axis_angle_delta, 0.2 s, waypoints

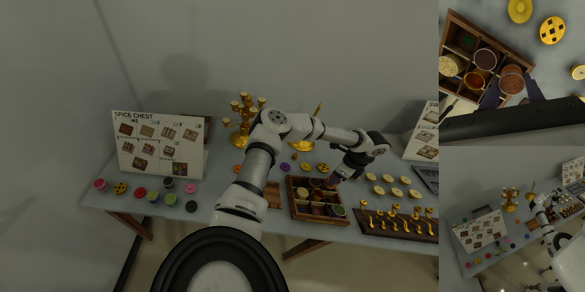R 598 -482 94, 0 2 -100, 61 -79 -1, 45. Base. Head 0 48. Camera 249 0 696, 67 0 -74, 0 -100 0

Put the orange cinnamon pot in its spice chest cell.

position: 0.0 0.1 -2.4; rotation: -0.99 -0.11 0.08 0.3; gripper: 3.5
head: 0.1 0.1
